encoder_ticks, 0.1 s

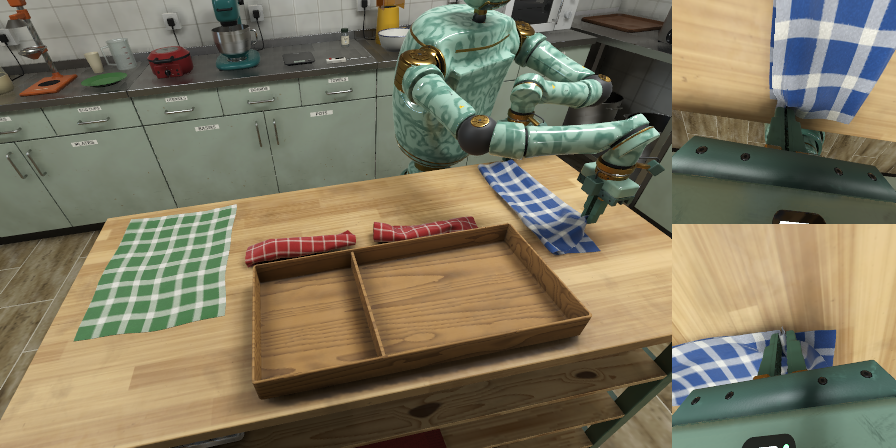R joints 89 21 -70 64 113 -119 17, 635 -163 40, 0 1 -100, 90 -45 -1, 9. L joints 84 6 -84 117 121 -128 -55, 331 -34 29, -1 0 -100, -48 -88 1, 2. Torso joints 227. Base. Camera 837 -1034 606, -65 43 -63, 59 81 -6
3062,2286,1250,2776,3330,691,2237,9,3000,2111,1094,3380,3419,595,1428,2,227,0,0,2048

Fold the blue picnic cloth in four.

3081,2315,1248,2807,3372,661,2260,5,3022,2099,1098,3374,3442,599,1436,0,227,0,0,2048
